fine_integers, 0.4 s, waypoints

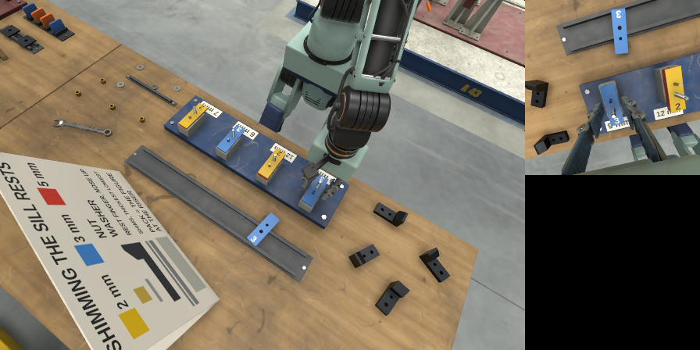R 404 183 74, 1 0 -100, 0 -100 0, 41. Base. Camera 752 194 689, -43 -20 -88, -55 83 8
40442,18255,7441,-31401,-31,-135,4120,0,0,0

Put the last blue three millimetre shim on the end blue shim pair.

41097,18002,11634,-31347,-1669,-154,4124,0,0,0
